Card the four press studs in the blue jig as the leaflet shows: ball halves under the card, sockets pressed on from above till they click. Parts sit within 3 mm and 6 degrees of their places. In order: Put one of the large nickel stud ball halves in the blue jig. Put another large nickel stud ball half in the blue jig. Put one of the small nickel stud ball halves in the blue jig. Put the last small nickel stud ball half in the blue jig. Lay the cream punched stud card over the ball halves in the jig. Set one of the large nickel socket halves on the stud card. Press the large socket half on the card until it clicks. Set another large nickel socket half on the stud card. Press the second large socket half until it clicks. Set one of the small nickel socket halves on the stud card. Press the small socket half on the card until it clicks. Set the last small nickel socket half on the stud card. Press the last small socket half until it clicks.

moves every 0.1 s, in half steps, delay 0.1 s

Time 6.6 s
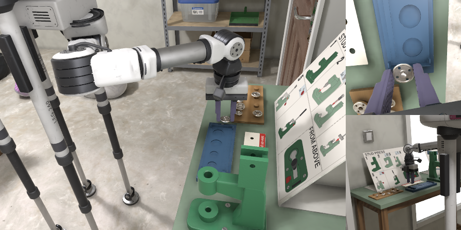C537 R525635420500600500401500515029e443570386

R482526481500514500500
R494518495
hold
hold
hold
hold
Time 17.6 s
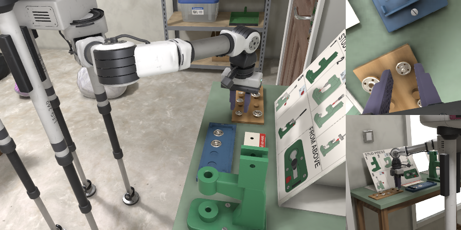C537 R540640439500600500410500543031e463570393

R500510500
R500518500
R500520500
R500514500
hold
hold
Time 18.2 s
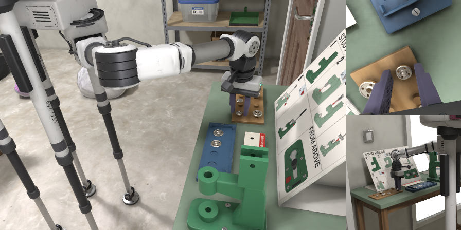C537 R540643439500600500410500543031e463571393

hold
R500500500500500500486
hold
hold
hold
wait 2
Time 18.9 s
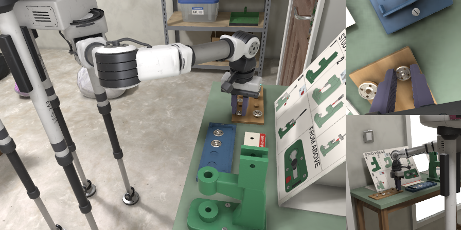C537 R540643439500600500410500543020e463571393

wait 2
R498486499
R496470495
R485460474500498500500
R471462448500494500500
R458474423500490500500
R449486411500488500500
